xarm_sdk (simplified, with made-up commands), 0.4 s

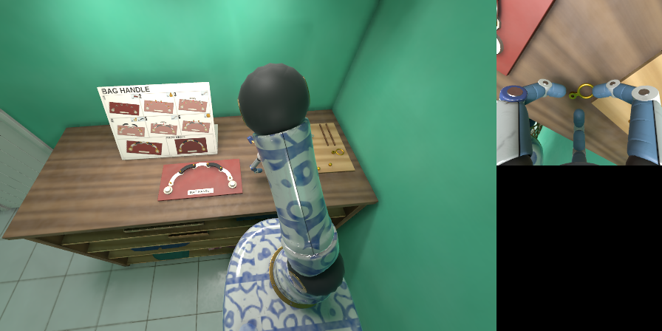R 440 23 43, 0 0 -100, 25 -97 0, 43, tips 0 -30 133, 25 15 132, -26 15 132. Base. Head -6 56. Camera 11 144 711, 56 -6 -82, -10 -99 0
arm.set_servo_cartesian([440.4, 22.8, 42.8, -179.8, 0.0, 14.6])
arm.set_gripper_position(258)
arm.move_thumb(0.0, -29.9, 132.5)
arm.move_index(25.3, 15.0, 132.3)
arm.move_middle(-25.7, 14.5, 132.5)
base.move(0.0, 0.0, 0.0)
head.move(-5.8, 55.6)

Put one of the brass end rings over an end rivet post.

arm.set_servo_cartesian([439.1, 1.2, 33.5, -180.2, 0.1, 10.6])
arm.set_gripper_position(266)
arm.move_thumb(0.0, -30.2, 132.6)
arm.move_index(26.0, 15.5, 132.2)
arm.move_middle(-26.3, 14.9, 132.4)
